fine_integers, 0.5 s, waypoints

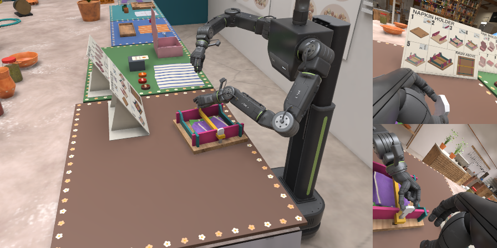R 468 -190 230, 10 14 -98, 56 81 17, 30, tips 12 18 105, 20 61 106, 6 61 106, -8 34 56, -17 33 50. L 501 -70 117, 13 -82 -55, -99 -14 -2, 15, tips 12 -20 104, 12 -57 105, 6 -38 53, -9 -36 47, -18 -35 43. Base. Camera 851 1315 851, -17 -84 -52, -98 21 -2
46831,-18980,23009,9237,29398,2571,3039,1247,1778,10495,1974,6061,10588,552,6093,10574,-810,3354,5552,-1749,3270,4967,50092,-6952,11661,17575,-15385,9615,1465,1180,-2022,10415,1224,-5742,10498,565,-3753,5312,-860,-3581,4681,-1822,-3502,4289,0,0,0

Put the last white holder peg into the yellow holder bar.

46824,-18896,23081,9235,29395,2565,3032,1261,1775,10496,1970,6030,10583,549,6046,10569,-814,3333,5553,-1746,3301,4976,50092,-6952,10061,17589,-15386,9614,96,1278,-3513,10022,1492,-4359,10118,566,-3707,5339,-892,-3521,4742,-1765,-3425,4365,67,1,1
